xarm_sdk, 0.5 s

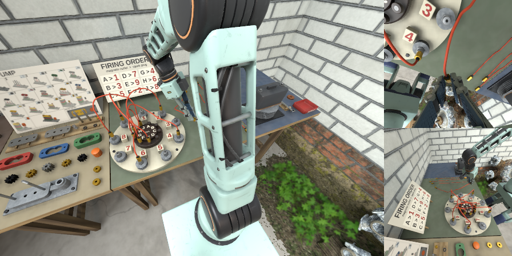R 413 -62 149, -29 -32 -90, 74 -67 0, 16. Base. Camera -8 106 588, 60 -25 -76, -38 -92 0
arm.set_servo_cartesian([412.6, -62.3, 148.9, 179.7, 25.5, 47.4])
arm.set_gripper_position(96)
base.move(0.0, 0.0, 0.0)

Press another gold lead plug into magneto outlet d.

arm.set_servo_cartesian([468.4, 0.0, 148.7, 180.1, -1.9, 66.2])
arm.set_gripper_position(0)
base.move(0.0, -0.1, 0.0)
